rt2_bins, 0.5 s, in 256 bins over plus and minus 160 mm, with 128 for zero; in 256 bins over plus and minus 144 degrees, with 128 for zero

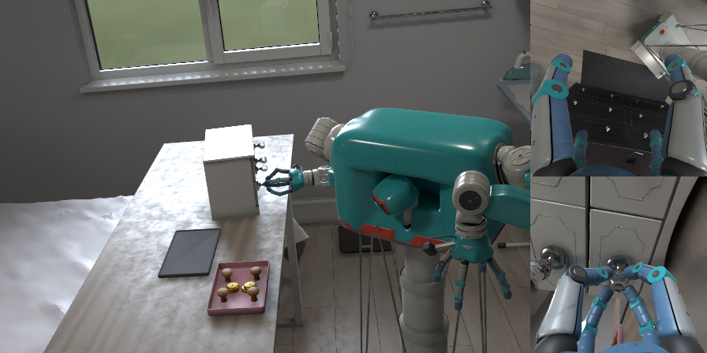R -196 -671 82, 64 -77 0, 46 38 -81, 22, tips 0 -18 122, 18 0 122, 0 17 122, -18 0 122. L 372 257 272, -1 2 -100, 0 -100 -2, 126, tips 0 73 123, 73 0 123, 0 -73 123, -73 0 123. Base. Camera 1484 622 1065, -72 -56 -41, -57 81 -11

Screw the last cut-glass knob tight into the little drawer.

0 126 130 128 91 162 114 192 128 123 128 133 128 128 128 132 129 123 128 128 128 128 128 128 128 128 0 128 128 128 128 128 128 128 128 128 128 128 128 128 128 128
